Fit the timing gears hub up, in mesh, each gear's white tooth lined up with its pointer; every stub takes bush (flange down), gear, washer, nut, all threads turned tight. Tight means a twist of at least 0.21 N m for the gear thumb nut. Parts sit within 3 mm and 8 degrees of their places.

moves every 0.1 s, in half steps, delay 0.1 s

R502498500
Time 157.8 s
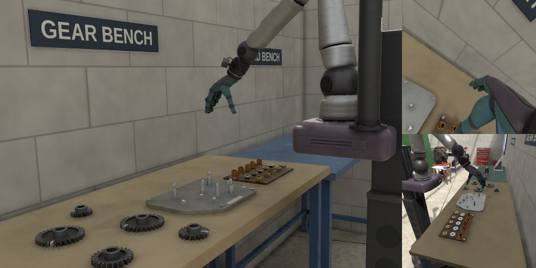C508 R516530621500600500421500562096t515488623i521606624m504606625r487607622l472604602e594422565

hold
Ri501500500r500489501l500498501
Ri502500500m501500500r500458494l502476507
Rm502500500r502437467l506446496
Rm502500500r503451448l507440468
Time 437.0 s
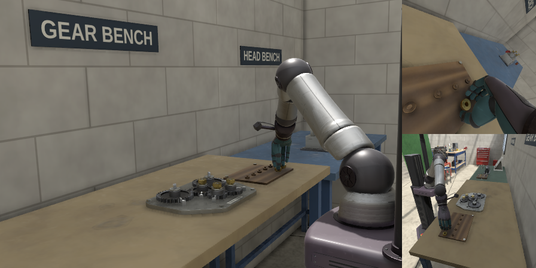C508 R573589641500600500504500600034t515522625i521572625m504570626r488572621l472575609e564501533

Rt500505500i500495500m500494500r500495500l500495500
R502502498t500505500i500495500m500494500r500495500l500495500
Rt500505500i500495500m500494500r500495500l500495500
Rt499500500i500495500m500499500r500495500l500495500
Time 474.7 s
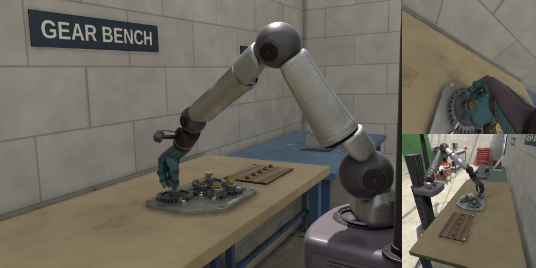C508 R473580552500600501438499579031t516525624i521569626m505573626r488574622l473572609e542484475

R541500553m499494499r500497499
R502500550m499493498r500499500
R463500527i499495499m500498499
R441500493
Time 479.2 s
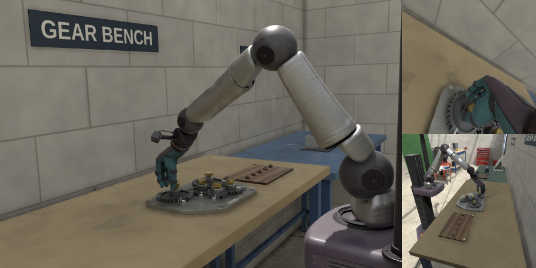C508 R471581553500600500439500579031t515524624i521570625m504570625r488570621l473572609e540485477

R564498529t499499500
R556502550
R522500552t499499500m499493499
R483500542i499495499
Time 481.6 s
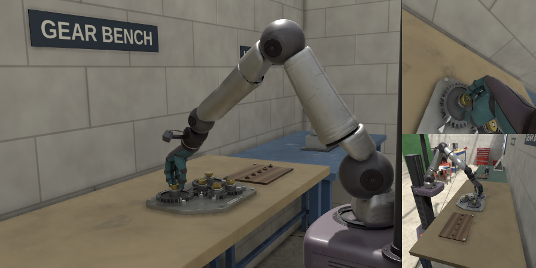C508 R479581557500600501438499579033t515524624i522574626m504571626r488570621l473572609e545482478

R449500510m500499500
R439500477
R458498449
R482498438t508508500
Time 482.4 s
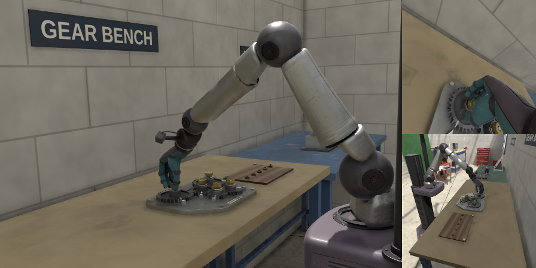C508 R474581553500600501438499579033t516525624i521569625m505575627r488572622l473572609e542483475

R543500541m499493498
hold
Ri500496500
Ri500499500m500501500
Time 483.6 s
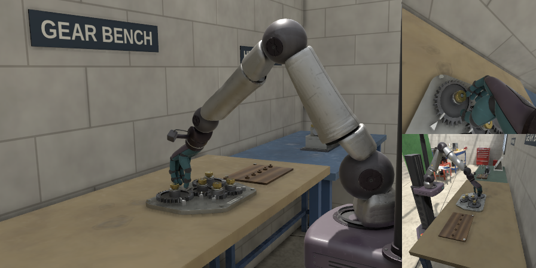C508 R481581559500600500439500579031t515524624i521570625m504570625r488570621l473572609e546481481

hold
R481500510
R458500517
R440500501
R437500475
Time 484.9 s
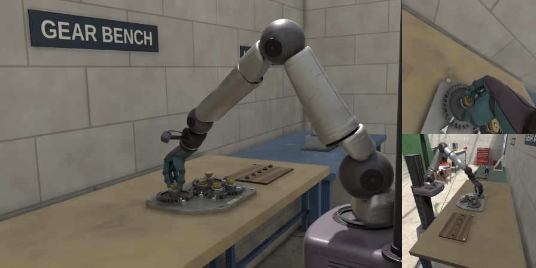C508 R478581556500600501438499579034t515525624i522575626m504573626r488571621l473572609e545481479

R471498510m500499499e472518499
R481500480i500499500m500501500
R495498472
Rt502502500
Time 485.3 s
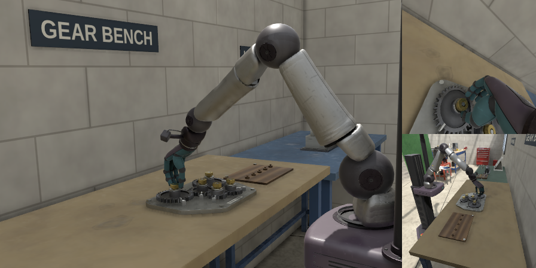C508 R476581560500600500439500579032t513522624i521569625m504569625r488570621l473572609e543483481

Rt501501500
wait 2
R504498500
Rt500505500i500495500m500495500r500496500l500495500
hold
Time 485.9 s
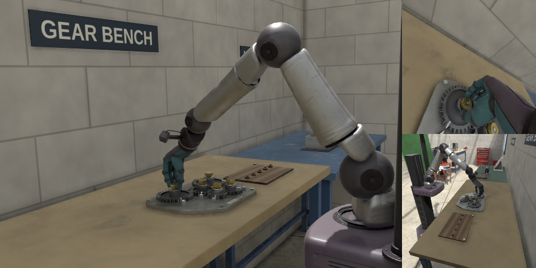C508 R476581557500600500439500579031t515524624i521569625m504570625r488570621l473572609e543483479

Rt500505500i500495500m500495500r500496500l500495500
R504498502t500499500i500499500m500495500r500496500l500495500
Rt500499500m500495500r500496500l500495500
Rm500494500r500496500l500495500
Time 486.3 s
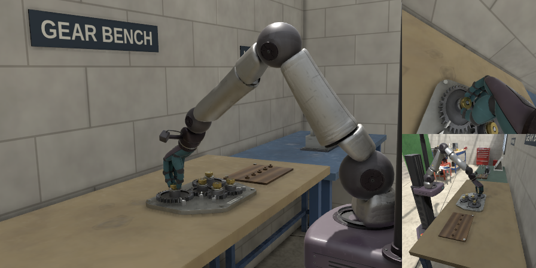C508 R476581557500600500439500579023t515527625i521566626m504564626r488565621l472566609e543483479

Rt501509498i500494499m500498499r500494500l500496500
Rt502521494i499488497m500496497
Rt503531489i499483494m500493496
Rt502524492i499485495m500493497
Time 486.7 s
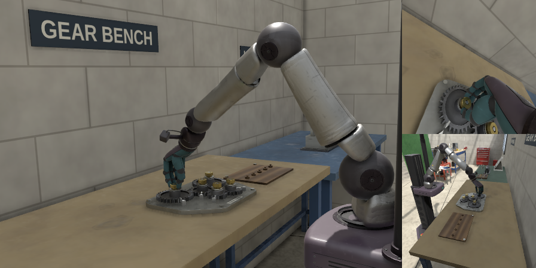C508 R476581557500600500439500579021t515528624i521565626m504562626r488559621l472560609e543483479

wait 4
R502498500500502500500
R502498500500510500500
R502498500500520500500
R502498500500532500500
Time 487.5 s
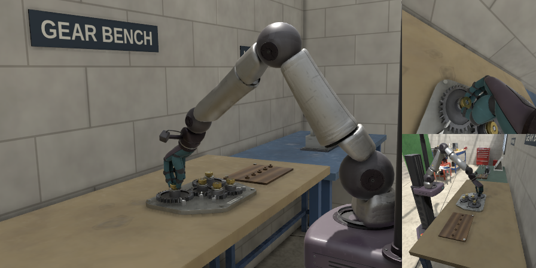C508 R476581557500600500440500580019t515529624i521566626m504562625r488558621l472560609e542483478

R502498500500540500500
R502498500500546500500
R502498502500548500500t505524491i499484494
R502498502500548500500t507527490i499482494m501492497
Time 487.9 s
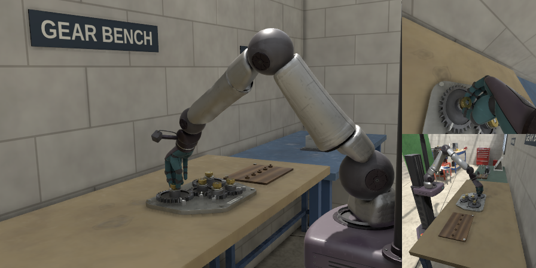C508 R476581557500600500457500590019t512530624i521565626m504562625r488558621l472560609e535488469

R504498502500546500500t509530487i499481493m501491496
R504496500502534500500t510532486i499481493
Ri498481493
R502496502t512531487
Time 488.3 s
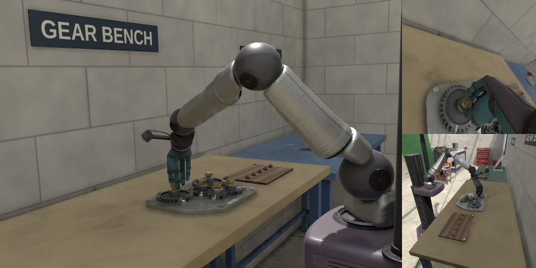C508 R476581557500600500482500598017t509531623i523564625m504562625r488558621l472560609e528496461

hold
hold
R502498502498516500500t514531486i498480492m500490496
R500496500500532502500
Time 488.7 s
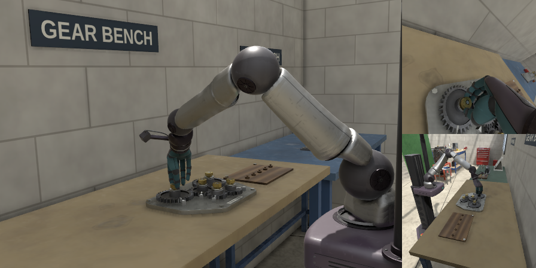C508 R476581557500600501485499599017t509531623i522564625m504562625r488558621l472560609e527497460

R500496500500544502500
R500496500500546500500t515532486m501492497
R500496502500534500500
hold
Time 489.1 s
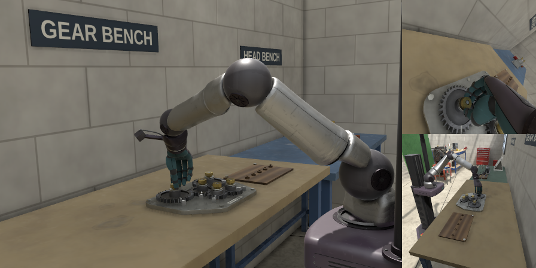C508 R476581557500600500507500600017t509531623i522564625m504561625r488558621l472560609e522503457

Rt517532486m500491496
hold
Rt518533485
hold
R498498502500506500500
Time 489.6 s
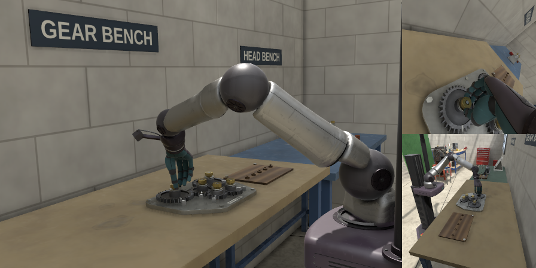C508 R476581557500600501512499599017t509531623i523564625m503561625r488558621l472560609e520505456

R494498503500514502500t519533485i497479492m501492497
R494498503500520502500
R494496503498526502500t520533484
R494496503498522500500
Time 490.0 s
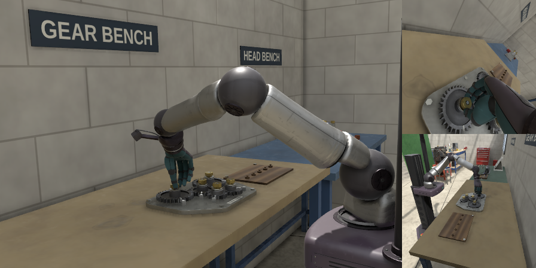C508 R476581557500600501519499598017t509530623i521564625m503561625r488558621l472560609e519507456

hold
R492496503500508502500
Rt520534484i500480492m501495497
hold
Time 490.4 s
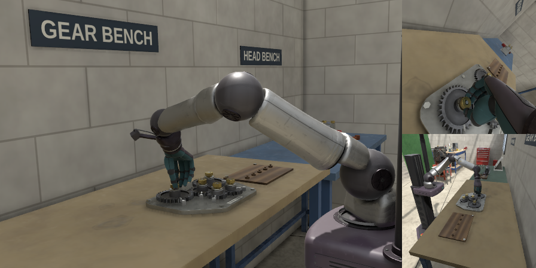C508 R476581557501600500527500596016t510531623i520564625m503559625r488558621l472560609e517510457

R492496503500500502500
R492496503500498502500t515526490i500485495m500496499
R492496503500494502500t506509498i500495499m500499500
R494498501500488502500t500499500i500501500m500501500r500501500l500501500
R496498500500480502500t501497500i499503500m500503500r500504500l500504500
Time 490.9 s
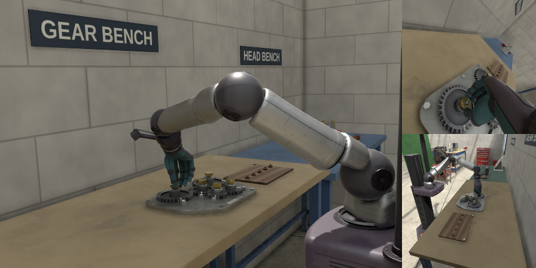C508 R476581557501600500526500596017t509530623i520565625m504560625r488558621l472560609e517509457

R500498500500474502500t502496500i499505500m500505500r500506500l500506500
R502498498500466500500t505492500i500510500m500511500r500511500l500510500e520470500
R504496498500462500500t507492501i501505500m501511500r500511500l500511500
R506498497500460500500t505496501i501501500m500506500
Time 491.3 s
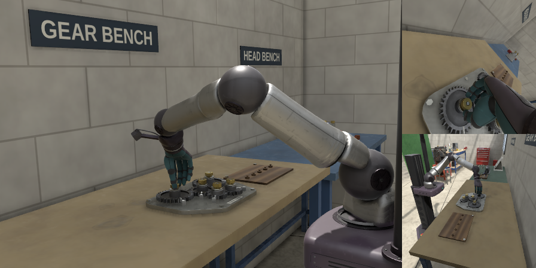C508 R475581557500600501513499599030t510524624i520571625m503567625r488565621l472567609e520506457

R504498500500460500500t502500500m500501500
R504498500500464500500t500502500m500499500
R502498502500470500500t500502500
R504498502500482502500
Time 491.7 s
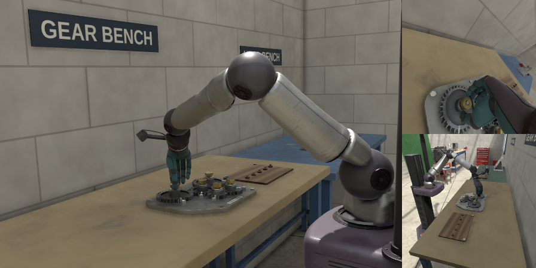C508 R476581557500600500490500600037t515520624i521572625m504572625r488572621l472574609e525499459

R502498500
hold
hold
hold
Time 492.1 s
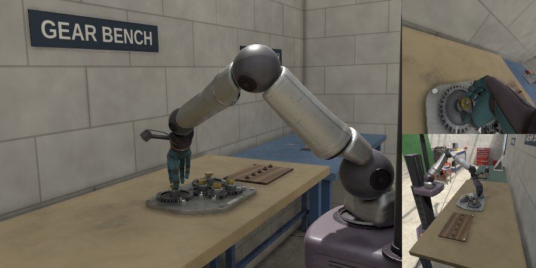C508 R476581557500600501482499598035t515522624i521572625m504572625r488572621l472575609e527496460

hold
Rt500505500i500495500m500495500r500496500l500495500
R504500502
Rt500504500i500495500m500495500r500496500l500495500
Rt500504500i500495500m500495500r500496500l500495500
Rt500504500i500495500m500495500r500496500l500495500
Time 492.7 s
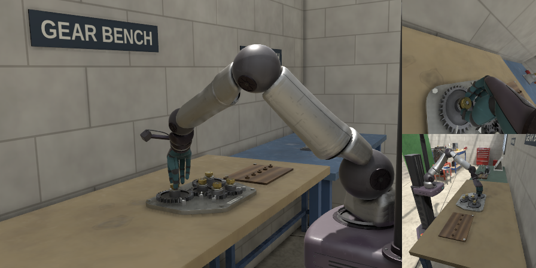C508 R476581557500600501483499598026t515526624i521567625m504567625r488568621l472570609e527496461

Rt500499500i501500500m500495500r500496500l500495500
Rm500495500r500496500l500495500
Rt501508498i500494498m500499499r500493500l500495500
Rt502521494i499487497m500496498
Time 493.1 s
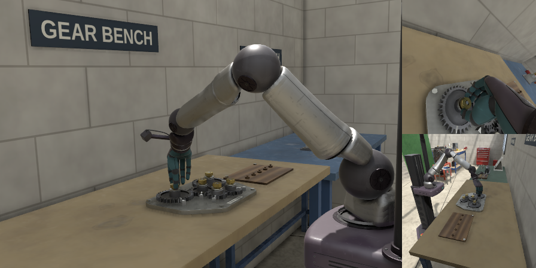C508 R476581557500600501483499598024t515526625i521566626m504562626r488563621l472563609e527496461

Rt502527491i499485495m500494497r500497500
Rt502525492
Ri499484495
Rt503525491m501494497
Ri499483495
R502498502500504500500t504526490
R502498500500514500500t504529488i499481493m501493497
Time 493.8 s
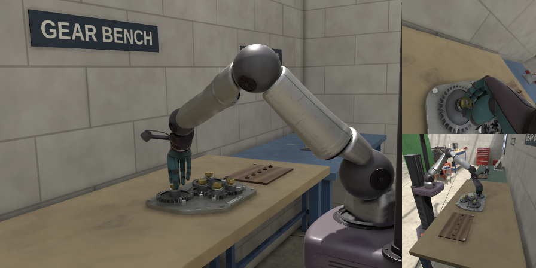C508 R476581557500600501483499598019t514529624i521565626m504562625r488558621l472560609e527496460

R502498500500526500500t504532486i499479492m501492497
R502498500500536500500t505533486i499478492
R502498502500544500500m500491496
R502498502500546500500m500490496
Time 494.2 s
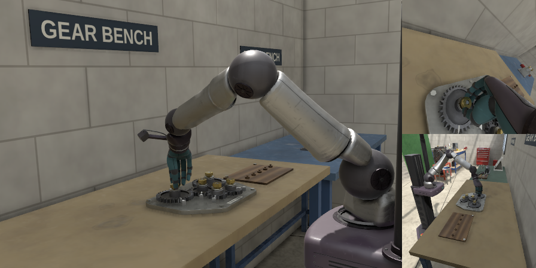C508 R476581557500600501494499600018t512530624i521565626m504562625r488558621l472560609e524500458

R504498502500548500500
R504498502500548500500t511532486
R504498500500542500500
R506498499498530500500t515532486i498480492
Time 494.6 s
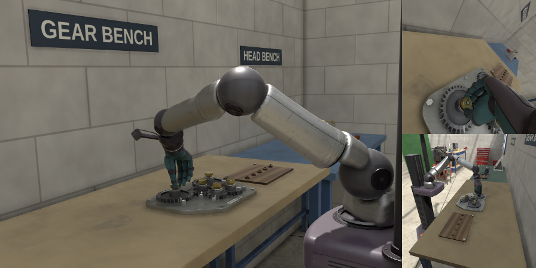C508 R475581557500600501521499598017t508531623i522564626m504563625r488558621l472560609e519508456

R506498499498520500500
R506498499498514500500
R506498499500510498500t518532486
R502498500500498500500
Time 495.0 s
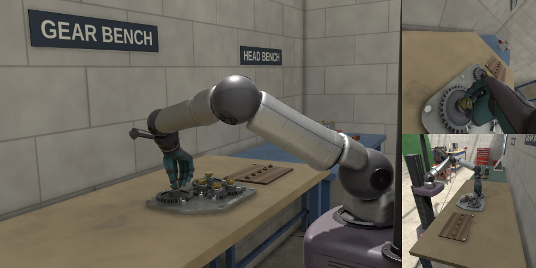C508 R475581557499600501534500594017t506531623i522563626m504563625r488558621l472560609e516511456

R500498500t519532486i498479492
Rm500495498
hold
hold
